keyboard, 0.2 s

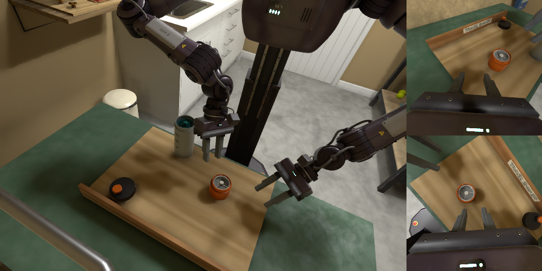R 80 509 432, 5 93 -37, -86 -15 -49, 33. L 238 562 336, -75 61 -26, -32 0 95, 45. Base. Camera 644, 7 70 71, 99 -10 0

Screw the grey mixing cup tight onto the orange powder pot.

R> a27 r23 w32 i5 q15 j6 z33 L> z33
